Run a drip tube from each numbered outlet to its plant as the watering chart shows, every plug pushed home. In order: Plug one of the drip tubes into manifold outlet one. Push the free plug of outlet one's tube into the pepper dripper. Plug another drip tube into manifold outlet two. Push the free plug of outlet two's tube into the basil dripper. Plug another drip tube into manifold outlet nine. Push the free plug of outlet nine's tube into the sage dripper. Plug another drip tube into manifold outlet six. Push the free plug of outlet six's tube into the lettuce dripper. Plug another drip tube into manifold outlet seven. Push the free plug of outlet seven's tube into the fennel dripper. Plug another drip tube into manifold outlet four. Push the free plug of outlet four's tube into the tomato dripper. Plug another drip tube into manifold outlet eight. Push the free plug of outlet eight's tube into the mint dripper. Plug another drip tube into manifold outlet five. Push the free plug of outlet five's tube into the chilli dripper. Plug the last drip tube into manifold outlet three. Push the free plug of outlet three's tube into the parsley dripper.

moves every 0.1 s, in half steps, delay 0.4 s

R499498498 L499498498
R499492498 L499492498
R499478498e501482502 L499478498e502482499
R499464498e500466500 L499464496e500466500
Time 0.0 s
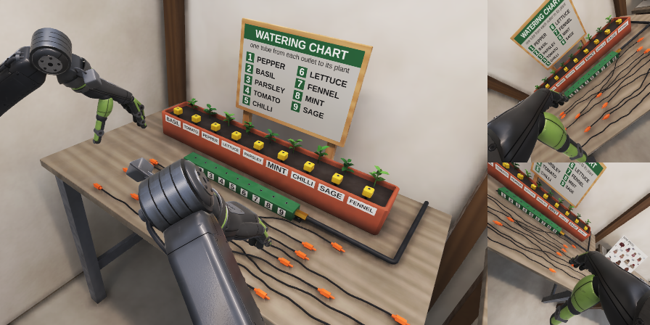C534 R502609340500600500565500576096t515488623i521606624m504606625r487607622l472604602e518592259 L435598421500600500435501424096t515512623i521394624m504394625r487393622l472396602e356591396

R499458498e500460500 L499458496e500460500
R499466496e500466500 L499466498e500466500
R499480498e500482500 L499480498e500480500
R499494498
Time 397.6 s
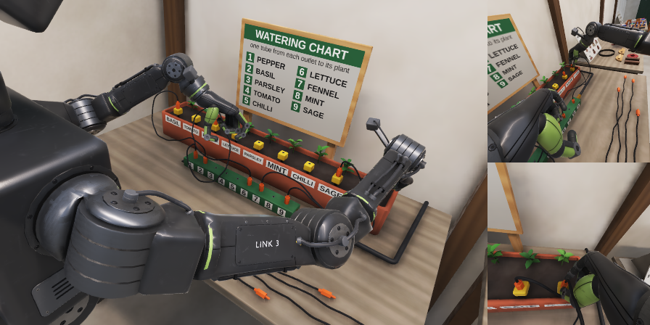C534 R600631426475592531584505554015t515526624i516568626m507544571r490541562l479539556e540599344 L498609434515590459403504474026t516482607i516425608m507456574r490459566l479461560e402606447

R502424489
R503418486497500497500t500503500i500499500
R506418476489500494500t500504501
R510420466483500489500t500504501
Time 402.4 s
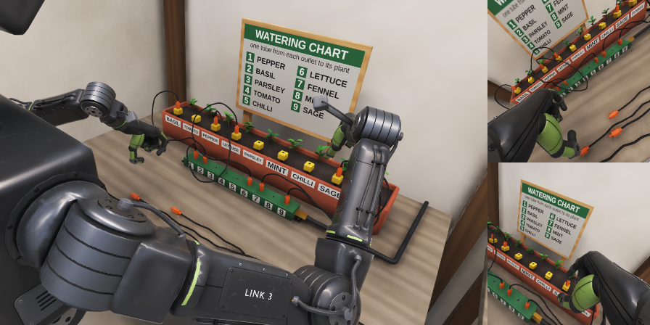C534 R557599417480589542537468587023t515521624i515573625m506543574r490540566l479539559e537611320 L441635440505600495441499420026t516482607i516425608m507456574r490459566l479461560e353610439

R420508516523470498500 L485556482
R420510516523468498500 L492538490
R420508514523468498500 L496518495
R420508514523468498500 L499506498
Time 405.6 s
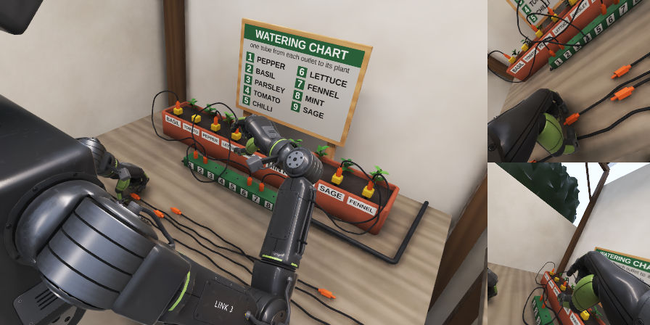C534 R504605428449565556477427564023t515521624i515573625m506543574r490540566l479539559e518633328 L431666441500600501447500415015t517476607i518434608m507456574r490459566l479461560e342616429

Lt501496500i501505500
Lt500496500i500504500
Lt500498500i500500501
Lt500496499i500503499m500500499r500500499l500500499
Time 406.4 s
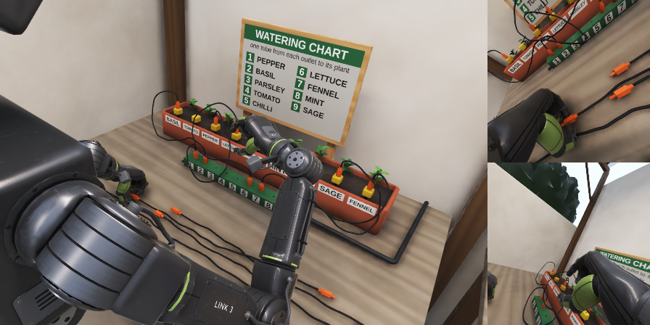C534 R504605428449565556477427564023t515521624i515573625m506543574r490540566l479539559e518633328 L431667441500600501446501416005t517469607i519443608m507456574r490459566l479461560e342616429

Lm500500497
Lm500500497r500500497
L499496498m500500497r500500497l500500498
L501486497500502500500
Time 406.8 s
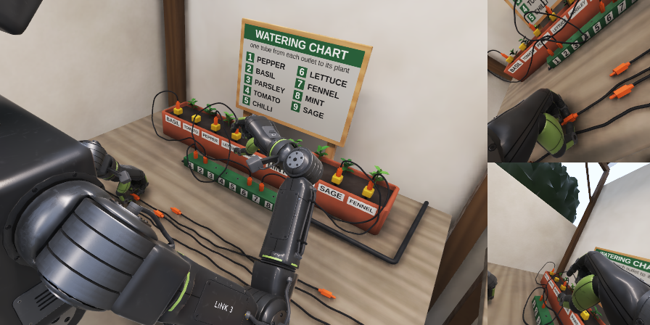C534 R504605428449565556477427564023t515521624i515573625m506543574r490540566l479539559e518633328 L431667441500600501446501416002t518467606i520443608m507456571r490460563l479461557e342616429

L506468498497506497500m500500497r500499497l500500498
L512450498492510495500
L520432496486518491500m500500497l500499498
L528422495482524488500i501509495m500499498r499499498
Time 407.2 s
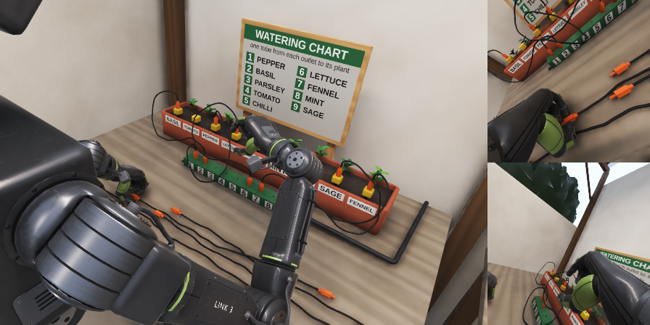C534 R504605428449565556477427564023t515521624i515573625m506543574r490540566l479539559e518633328 L431667441500600501446500416001t518466606i519443608m507456567r490460560l479460554e342616429

L537420496480528486500
L545426495478528487500
L557434493477528485500m500500499r500499499l500499500
L569442490477528485500
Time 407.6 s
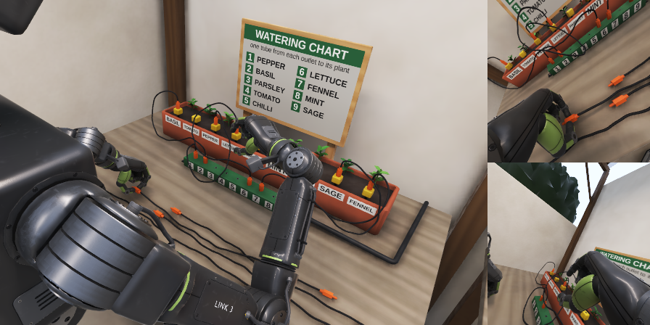C534 R504605428449565556477427564023t515521624i515573625m506543574r490540566l479539559e518633328 L435655440505600493438497422001t518466606i519443608m507456564r491459557l479460552e341609433

L575448488477528485500
L575450488478528487500
L575450488478528487500
R497498497 L577450487477528485500
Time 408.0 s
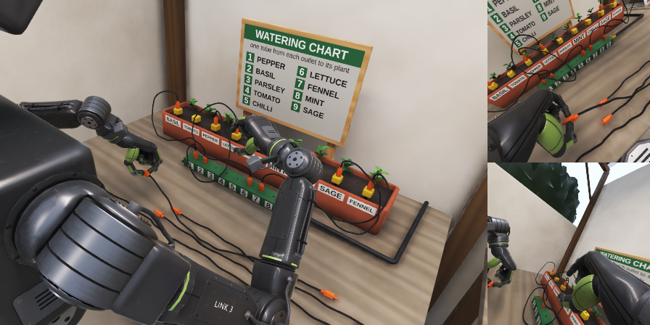C534 R504605428449565556477427564023t515521624i515573625m506543574r490540566l479539559e518633328 L446640438511596475422493438002t518466606i519443608m507455563r490458556l478459551e348607439

R488498496 L577452489477528485500
R476500492 L575452490479526485500
R460504490 L573454489480524486500
R449506490 L564458488482524488500
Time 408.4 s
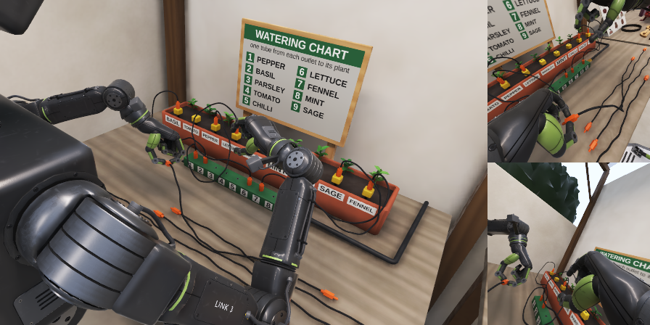C534 R504605428449565556477427564023t515521624i515573625m506543574r490540566l479539559e518633328 L463629435513589456410492458002t518466606i519443608m507455562r490457556l478458551e365609443

R451508491 L546468491487518490500
R459506494 L528480494492510495500
R473504496 L514490497
R485500499 L502496499499500498500
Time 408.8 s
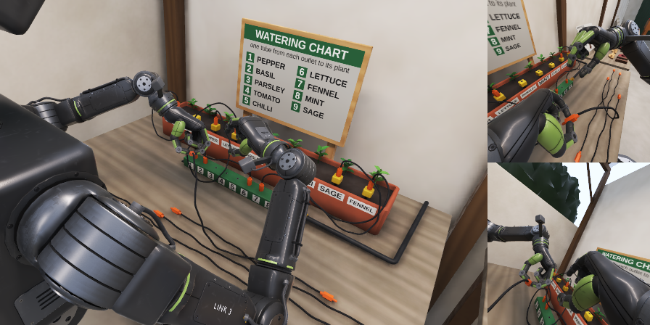C534 R498606427449565556477427564023t515521624i515573625m506543574r490540566l479539559e515636326 L480619433510579440403496478002t518466606i519443608m507455562r490457556l478458551e384609444

hold
R497498499
L499498498
hold
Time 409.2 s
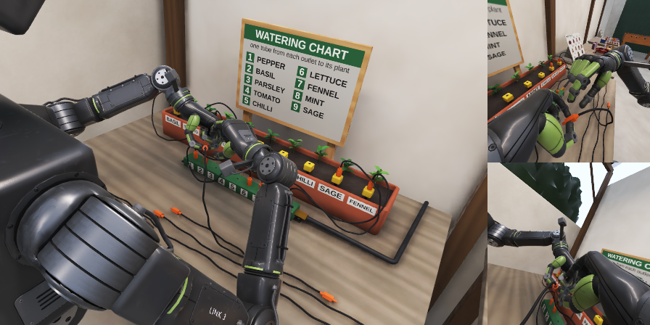C534 R491607426449565556477427564023t515521624i515573625m506543574r490540566l479539559e513638325 L485616432509575435401498485002t518466606i519443608m507455562r490457556l478458551e389608444

hold
R491508499501504504500t500505500i500495500
R484516502501510508500
R479520506502516510500t500505500
R480520508502518512500t500505500i500495500
R488516507502516512500t500503499i500497499
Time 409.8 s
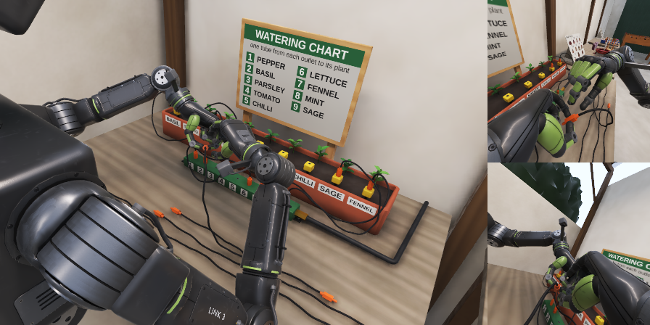C534 R490607426449565557478426564022t515521624i515573625m506543574r490540566l479539559e512639324 L485616432509575435401499485002t518466606i519443608m507455562r490457556l478458551e389608444

R493508505501512508500t501509498i501490498m500500498r500500498l500500498
R499502503501508504500t500503499i500497499m500500501r500500499l501500500
Rt501509498i501491498m500500498r500500498l500500499
R499498498500500500500t499496501i499504501m500500501r500500501l500500501
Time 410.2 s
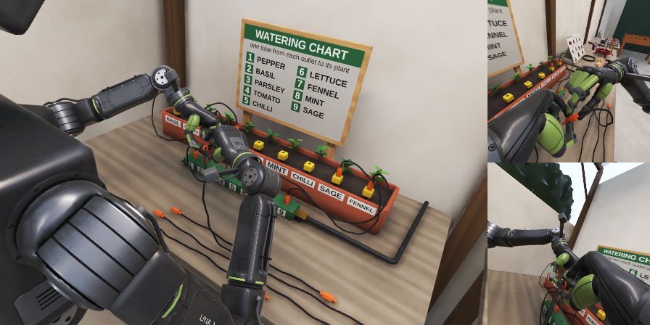C534 R486612428450560563491424565013t515527624i515567625m506543574r490540566l479539559e504644321 L485616432509575435401499485002t518466606i519443608m507455562r490457556l478458551e389608444

Rt500503500i500497500m500500499r500501500
Rt500509497i501491497m500500497r500501498l500500498
Rt499497501i499502501m500500501r500500501l500500501
Ri499505501
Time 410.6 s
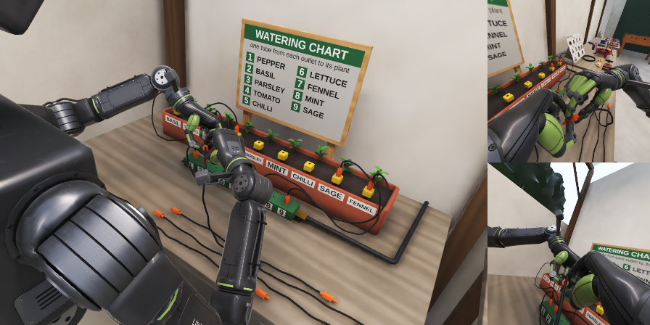C534 R486613429452558566496424565005t516533623i516562624m506543573r490540565l478539559e502645321 L485616432509575435401499485002t518466606i519443608m507455562r490457556l478458551e389608444

Rt499492502i499507502m500500502r500500502
Rt501505499i501496499l501500500
Rt502515496i502486496m500500497r500500497l501500497
Rt500506500i500495500m500500501r500499500l501500500
Rt499497501i499504501
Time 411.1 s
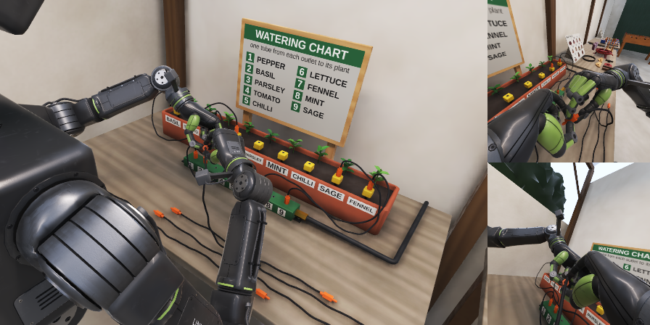C534 R486613429452558566496424565008t515531624i515563625m506543574r490540566l478539560e502645321 L485616432509575435401499485002t518466606i519443608m507455562r490457556l478458551e389608444

Rt500504499i500496499m500500501r500500501l500500501
Rt501513495i502488495m500500497r500500497l500500498
Rt502520493i503481493
Rm500500497l501500497
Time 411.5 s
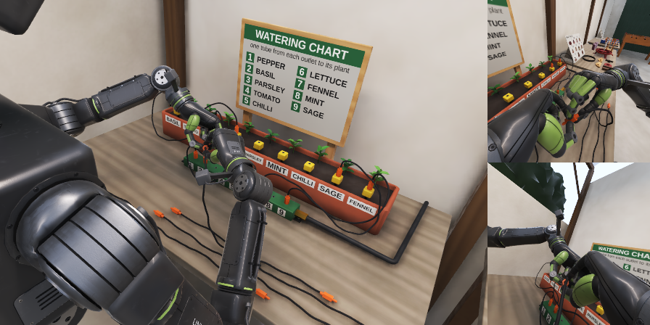C534 R486613429452558566496424565003t515534624i516560625m506543574r490540565l479539559e502645321 L485616432509575435401499485002t518466606i519443608m507455562r490457556l478458551e389608444

Rm500500497r500500497l501501497
Rm500500497
Rm500500497r500500497l500500498
Rm500500497r500500497l500500498
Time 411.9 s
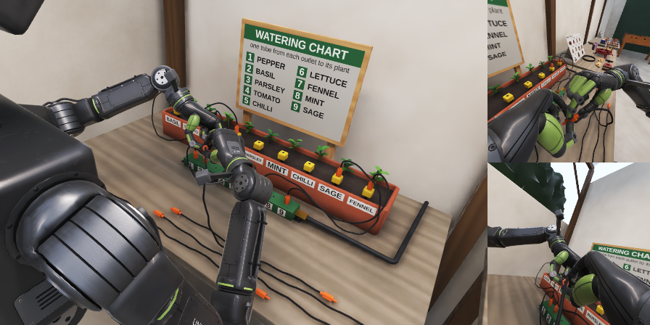C534 R486613429452558566496424565000t515536623i516558624m506543571r490540563l479539557e502645321 L485616432509575435401499485002t518466606i519443608m507455562r490457556l478458551e389608444

hold
Rm500500497r500501498l500501498
hold
Lt500497499i500505498
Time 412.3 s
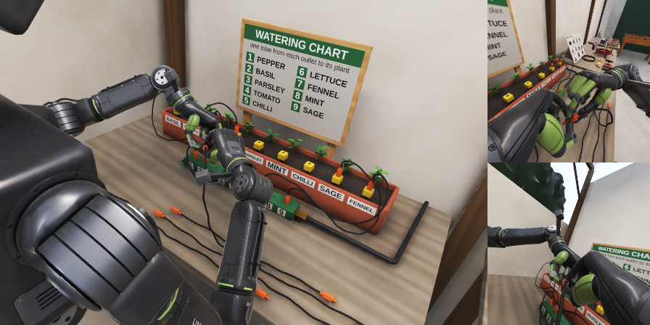C534 R486613429452558566496424565000t515536623i516558624m507544567r490540560l479540554e502645321 L485616432509575435401499485002t518466606i519443608m507455562r490457556l478458551e389608444

Rm500501498r499501499l500501499 Lt500499500i500501500
Lt500502500i500498500
Lt500505500i500496500
Rr500501499 L499498498t499510500i499487499m500501503r500501502l500501501
Lt498516501i498481499m500501506r500503503l501503503
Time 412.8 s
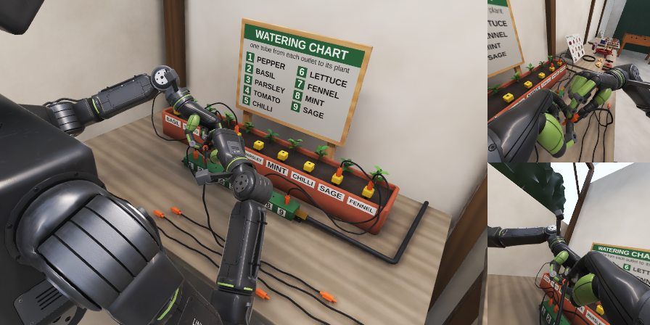C534 R486613429452558566496424565000t515536624i516558624m507544564r490541558l479541552e502645321 L485616432509575435401499485002t518466606i519443609m507455562r490457556l478458551e389608444

Lt499511500i498485499r500502506l501502505
Lt499506500i498493500m500500506r500501504l500501503
Li499499500m500500506r500500503l500500502
Lr500500502l500500502
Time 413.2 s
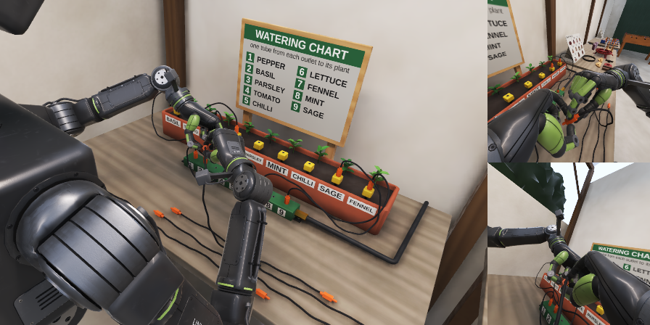C534 R486613429452558566496424565001t515536624i516558624m507545563r490542556l478542552e502645321 L485616432509575435401499485017t517476607i518431608m507456565r490459558l478460552e389608444

Lr500500502
L498500501m499500502r500500502
L498504505r500500502l501500502
L496508512r500500502
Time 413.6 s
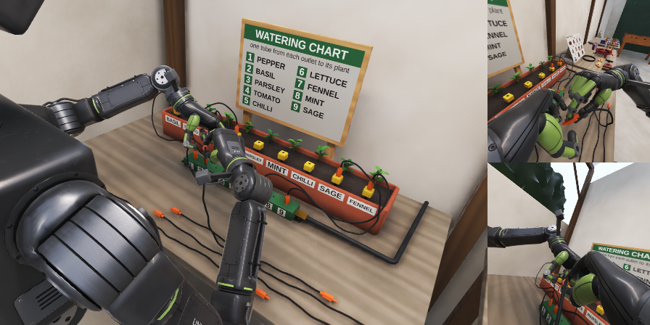C534 R486613429452558566496424565001t515536624i516558624m507545563r490542556l478542551e502645321 L485616432509575435401499485026t516482607i517424608m507457573r490460562l478461556e389608444

L492504524r500500502
L486496540l500500501
R500500500 L470490550503496501500l500500501
R499500503498500501500 L448490553505494502500e458480512
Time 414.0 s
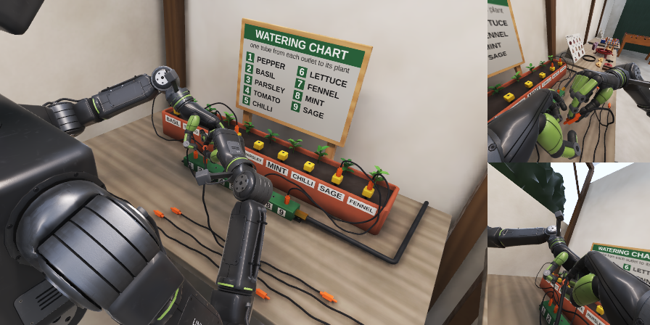C534 R486613429452558566496424565001t515536624i516558624m507545563r490542556l478542551e502645321 L485617434509575435401499485026t516482607i517424608m506457575r490460565l479461558e389609444

R502502510492502501500 L427494554508492505500
R505510524483506500500 L411500552508490505500
R509518535475508501500 L406506550508488505500
R513522544468508502500 L406508550511488506500
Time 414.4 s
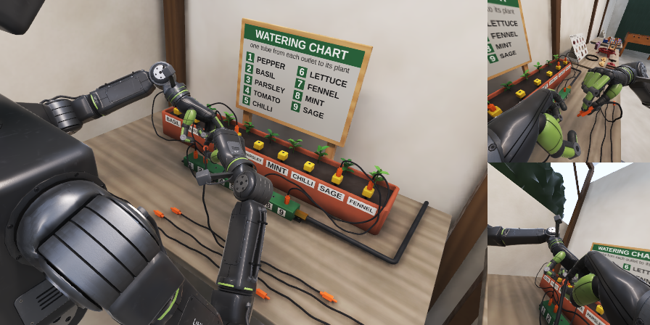C534 R486613429452558565496424565001t515536624i516558624m507545563r490542556l478542551e502645321 L478616444510576436402498482026t516482607i517424608m506457575r490460566l479461559e384606446

R518524551464510501500 L407508549511488506500
R520522552463512499500 L409508548509490507500
R521522550463510499500e534456560 L422506541507492506500
R526520550464510501500e538448558 L443502529506494504500
